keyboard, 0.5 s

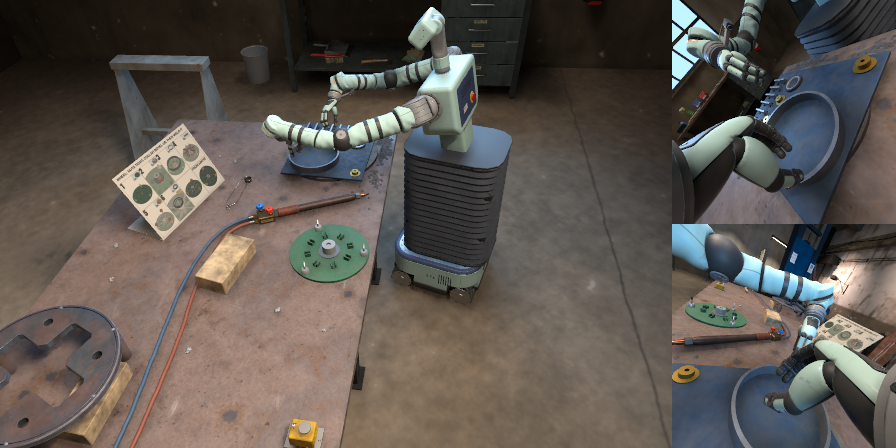R -100 1188 1971, 11 89 -45, -74 -22 -63, 26, tips 13 20 105, 18 59 105, 4 58 106. L -256 1234 1847, 0 100 0, -58 0 -81, 26, tips 13 -20 104, 18 -59 105, 4 -59 105. Base. Camera 1361, -4 67 74, 100 7 0

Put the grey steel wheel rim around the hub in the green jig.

R> a24 f28 w51 i23 q9 j9
